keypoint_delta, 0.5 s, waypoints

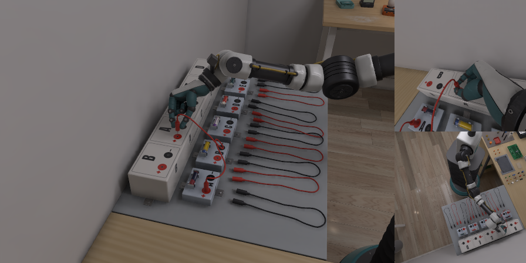R -65 628 818, -19 69 -70, -96 1 28, 1, tips 15 35 124, 16 58 126, 7 45 63, -10 43 56, -22 42 52. Base. Camera 1576, -1 63 78, 100 2 0

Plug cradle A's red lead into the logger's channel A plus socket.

R496511503500498499508499496t501508498i501491497m500500500r500500500l500500500 B500500500
